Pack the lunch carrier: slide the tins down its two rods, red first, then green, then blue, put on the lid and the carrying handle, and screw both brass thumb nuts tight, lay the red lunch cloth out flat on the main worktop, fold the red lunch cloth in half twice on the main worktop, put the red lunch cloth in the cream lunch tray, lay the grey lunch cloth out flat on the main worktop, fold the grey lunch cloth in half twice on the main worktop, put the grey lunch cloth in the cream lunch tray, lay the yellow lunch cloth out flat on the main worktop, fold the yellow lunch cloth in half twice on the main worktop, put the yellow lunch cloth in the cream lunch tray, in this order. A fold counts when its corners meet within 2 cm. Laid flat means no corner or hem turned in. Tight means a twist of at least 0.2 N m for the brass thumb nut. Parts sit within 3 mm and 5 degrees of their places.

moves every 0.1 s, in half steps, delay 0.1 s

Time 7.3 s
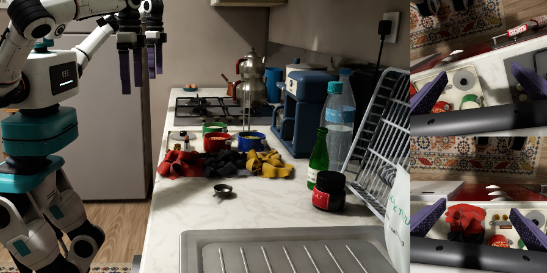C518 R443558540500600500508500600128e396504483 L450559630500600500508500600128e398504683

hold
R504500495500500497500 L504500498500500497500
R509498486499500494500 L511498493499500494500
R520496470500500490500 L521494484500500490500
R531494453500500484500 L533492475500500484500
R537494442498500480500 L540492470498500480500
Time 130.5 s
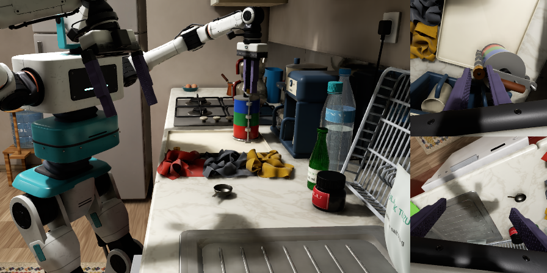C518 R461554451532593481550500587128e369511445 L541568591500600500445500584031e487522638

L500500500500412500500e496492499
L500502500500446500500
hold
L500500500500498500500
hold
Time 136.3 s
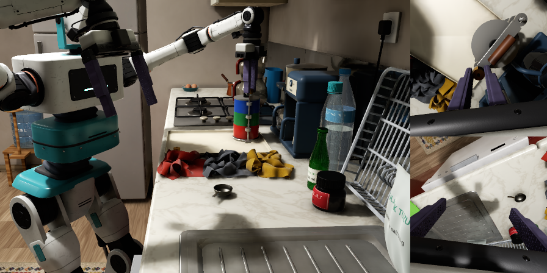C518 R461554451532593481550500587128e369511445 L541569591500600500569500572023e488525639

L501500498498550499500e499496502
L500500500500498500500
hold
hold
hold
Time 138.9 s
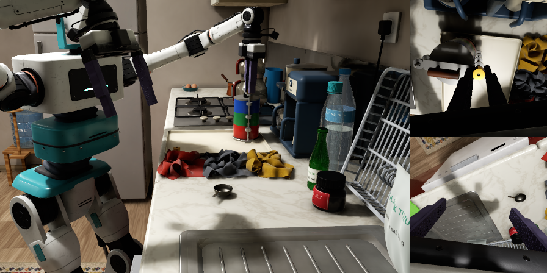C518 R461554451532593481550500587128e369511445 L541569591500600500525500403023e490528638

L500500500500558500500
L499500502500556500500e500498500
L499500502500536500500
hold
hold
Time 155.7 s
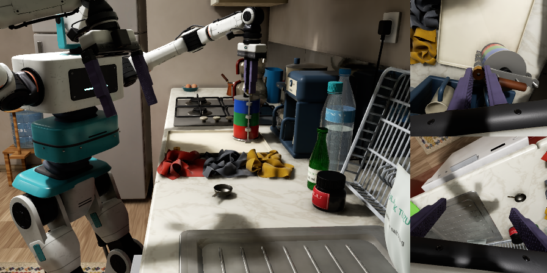C518 R461554451532593481550500587128e369511445 L541569591500600500463500593023e488524639

L500500500500534500500
L500500500500536500500
L500500500500536500500
L500500500500536500500
L500500500500536500500
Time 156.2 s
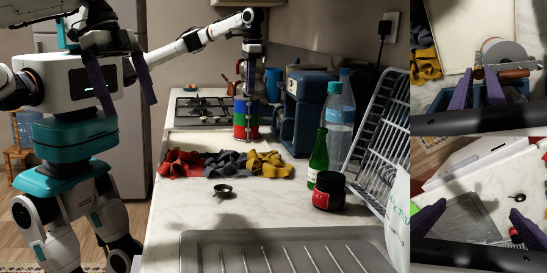C518 R461554451532593481550500587128e369511445 L541569591500600500496500600023e488525639

L500500500500536500500
L500500500500534500500e497496500
L500500500500534500500
L500500500500536500500
L500500500500536500500
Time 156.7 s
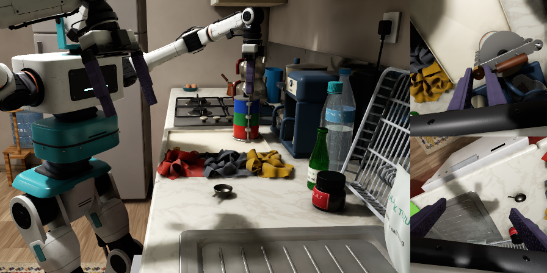C518 R461554451532593481550500587128e369511445 L541569591500600500530500595023e488525639

L500500500500536500500
L500500500500536500500
L500500500500536500500
L500500500500534500500
L500500500500534500500
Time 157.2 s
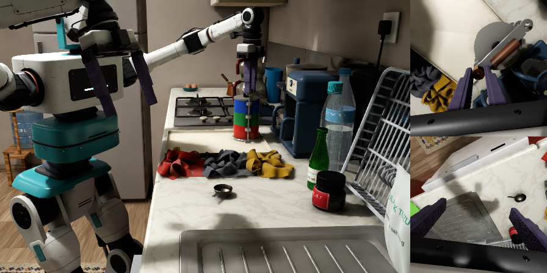C518 R461554451532593481550500587128e369511445 L541569591500600500561500580023e489526639

L500500500500536500500e497496500
L500500500500536500500
L500500500500536500500
L500500500500536500500
L500500500500536500500
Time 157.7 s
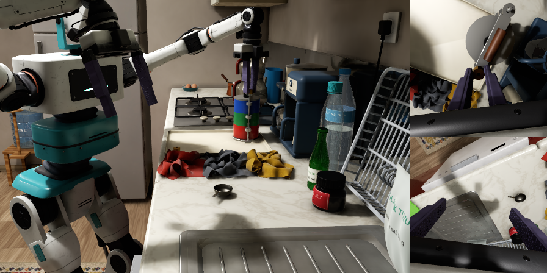C518 R461554451532593481550500587128e369511445 L541569591500600500584500554023e489526639

L500500500500534500500
L500500500500534500500
L500500500499536502500
L500500500499536502500
L500500500500536500500
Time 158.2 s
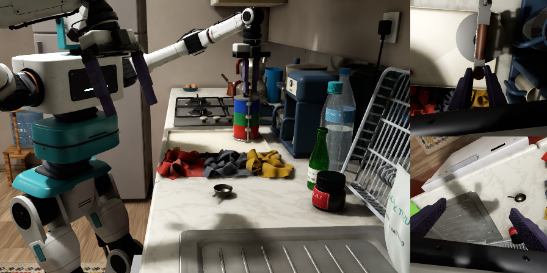C518 R461554451532593481550500587128e369511445 L541569591500600500597500523023e489527639

L500500500500536500500e500496500
L500500500500536500500
L500500500500536500500
L500500500500534500500
L500500500500534500500
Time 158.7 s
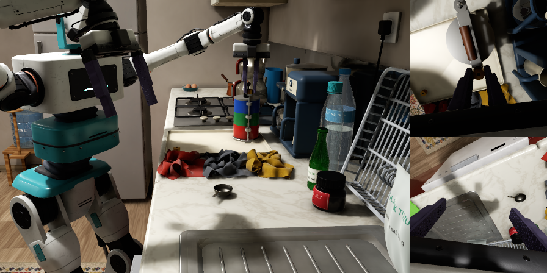C518 R461554451532593481550500587128e369511445 L541569591500600500599500489023e489527639

L500500500500536500500
L500500500500536500500
L500500500500536500500
L500500500500536500500e498496499
L500500500500536500500
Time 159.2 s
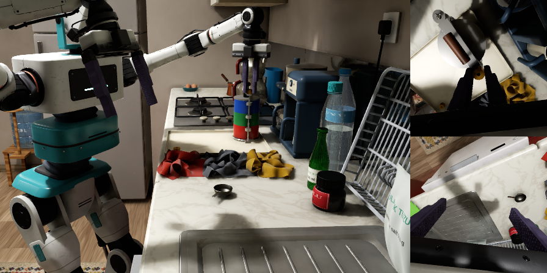C518 R461554451532593481550500587128e369511445 L541569591500600500590500456023e490528639

L500500500500534500500
L500500500500534500500
L500500500500536500500
L500500500500536500500
L500500500500536500500
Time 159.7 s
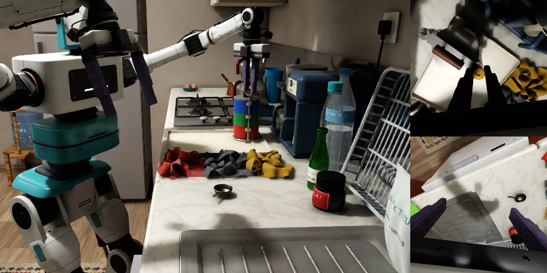C518 R461554451532593481550500587128e369511445 L541569591500600500570500429023e489528639

L500500500500536500500
L500500500500536500500e500496500
L500500500500534500500
L500500500500534500500
L500500500500536500500
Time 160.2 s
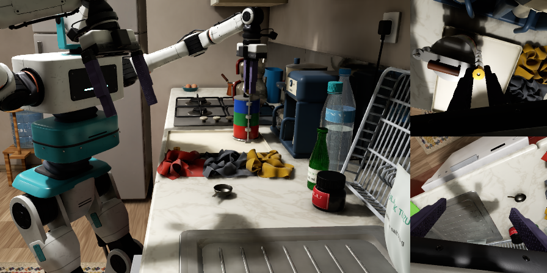C518 R461554451532593481550500587128e369511445 L541569591500600500542500409023e490528639

L500500500500536500500
L500500500500536500500
L500500500500536500500
L500500500500536500500
L500500500500536500500
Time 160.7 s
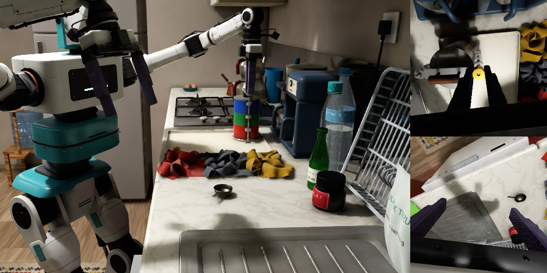C518 R461554451532593481550500587128e369511445 L541569591500600500509500400023e490529639

L500500500502534501500e497492497
L500500500502534501500
L500500500500534500500
L500500500500520500500
L500500500500506500500
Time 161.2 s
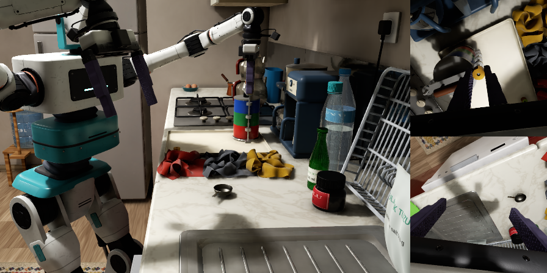C518 R461554451532593481550500587128e369511445 L541569591500600500477500403023e490529639

hold
hold
L500500500500500500510
L500500500500500500508
hold
hold
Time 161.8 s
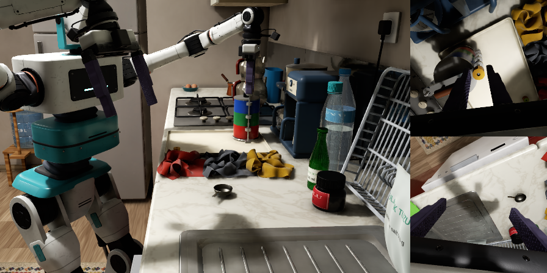C518 R461554451532593481550500587128e369511445 L541569591500600500476500403032e490529638

hold
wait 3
L500500500500458500500
L500500500500416500500
L500500500500402500500
L500500500500402500500e497492500
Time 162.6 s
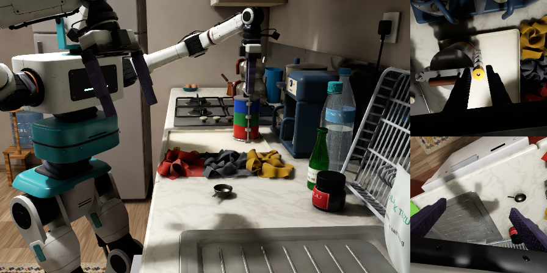C518 R461554451532593481550500587128e369511445 L541569591500600500516500401031e490529638

L500500500500400500500
L500500500500400500500
L500500500500402500500
L500500500500402500500e497492500
L500500500502400501500
